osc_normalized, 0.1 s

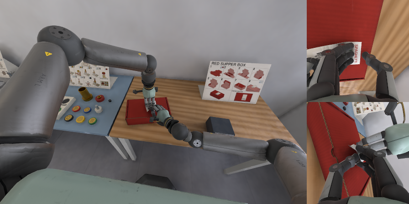R 525 72 116, 70 64 -31, 48 -12 87, 0, tips 0 -6 144, 23 4 147, 0 10 146, -23 1 146. L 609 108 103, 15 4 -99, 96 24 15, 19, tips 0 19 145, 23 -19 146, 0 -17 147, -23 -18 146. Base. Camera 132 11 632, 66 9 -75, 14 -99 0

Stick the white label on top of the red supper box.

[-0.020, -0.010, 0.005, 0.000, 0.000, 0.000, 0.93, 0.000, -0.020, -0.002, 0.000, 0.014, -0.006, 0.000, 0.014, -0.006, 0.000, 0.014, 0.000, 0.000, 0.000, 0.000, 0.000, 0.000, 0.000, 0.56, 0.000, 0.000, 0.000, 0.000, 0.000, 0.000, 0.000, 0.000, 0.000, 0.000, 0.000, 0.000, 0.000, 0.000, 0.000]
